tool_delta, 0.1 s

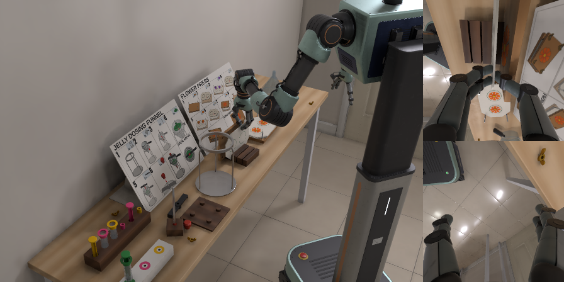R 671 1118 2093, 3 100 6, -31 -5 95, 126, tips 0 -81 142, 12 79 144, -12 79 144. L 145 1096 1755, 0 100 0, -81 1 58, 0, tips 0 7 145, 12 -7 146, -12 -7 146. Base. Camera 1229, 0 56 83, 100 -1 0

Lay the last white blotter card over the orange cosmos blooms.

R500500500500500500500t500500500i500500500m500500500 L500500495500500500501t500481489i500515492m500517491 B500500500
